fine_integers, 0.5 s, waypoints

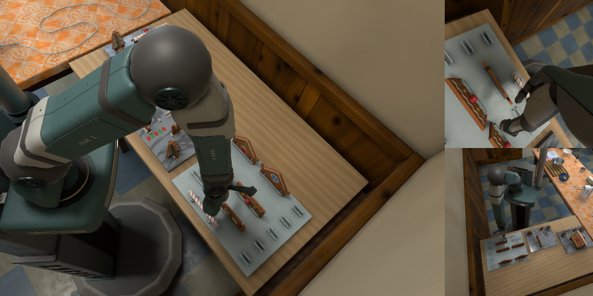R 428 24 130, 38 47 -80, -49 -63 -61, 24, tips 16 8 125, 20 49 107, 6 44 68. Base. Camera 340 -249 998, 10 45 -89, 100 -5 8
42753,2389,12981,-23774,8138,-2846,2363,1561,795,12452,1955,4939,10670,637,4378,6808,0,0,0

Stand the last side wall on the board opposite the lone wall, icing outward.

45582,-963,10181,-22720,11291,-3783,2286,1582,856,12497,1938,4974,10675,623,4381,6965,0,1,-1
